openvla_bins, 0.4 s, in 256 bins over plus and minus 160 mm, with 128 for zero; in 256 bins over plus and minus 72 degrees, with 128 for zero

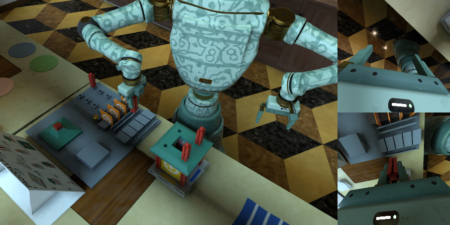R -142 -37 1080, -5 67 74, 61 -57 55, 22. L 414 41 1054, -5 66 75, -97 -20 12, 110. Base. Camera 1009, 5 -67 -74

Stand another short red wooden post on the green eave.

171 160 80 128 128 128 0 128 128 128 128 128 128 255 128 128 128
